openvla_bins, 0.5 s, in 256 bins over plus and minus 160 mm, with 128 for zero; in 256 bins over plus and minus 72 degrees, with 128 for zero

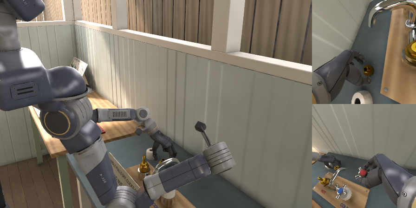R 160 198 953, -42 46 78, 80 -21 56, 12, tips 15 27 124, 15 64 125, 6 45 62, -10 43 55, -22 42 51. L 34 260 1322, 0 94 35, -95 -11 31, 54, tips 15 -12 124, 24 -81 125, 7 -81 125, -10 -41 66, -22 -39 60. Base. Camera 740, 0 -94 -35

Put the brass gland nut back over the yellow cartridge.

128 128 128 128 128 128 1 127 128 128 128 128 128 128 128 128 128 128 128 128 128 128 128 137 131 128 128 128 142 128 128 128 128 128 128 128 128 128 128 128 128 128 128 128 128 128 128
